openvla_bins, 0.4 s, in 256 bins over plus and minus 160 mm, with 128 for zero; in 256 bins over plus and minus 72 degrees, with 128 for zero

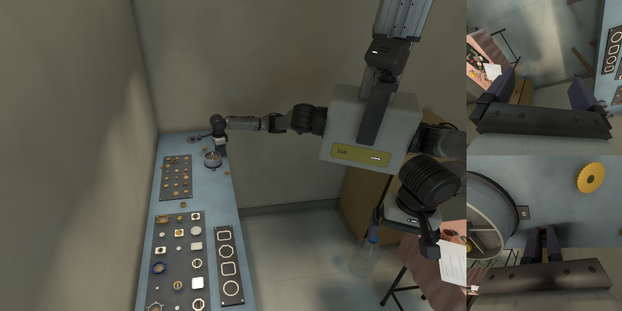R -76 -26 1532, 2 80 60, -30 -57 77, 12. L 366 183 629, 1 80 60, -93 -21 30, 94. Camera 914, -1 -80 -60

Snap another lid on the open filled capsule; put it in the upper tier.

128 125 126 128 128 128 19 128 128 128 128 128 128 255
